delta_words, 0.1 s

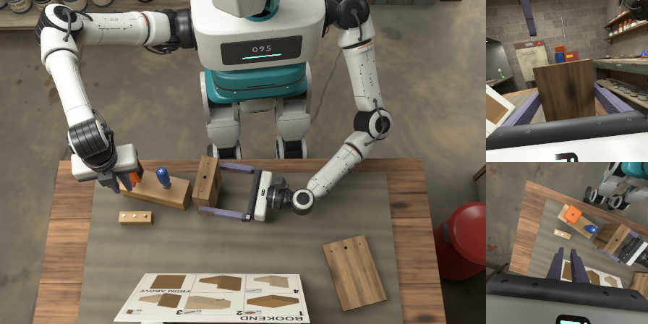R -319 1100 416, -1 100 1, 98 0 19, 18. L -137 1294 484, -98 1 18, 18 1 98, 120. Base. Camera 1401, -3 92 40, 100 3 0

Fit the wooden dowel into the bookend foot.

R down 53 near 1 tipaway 0 L left 1 down 17 tipaway 1 tipleft 1 close 20 B500500500
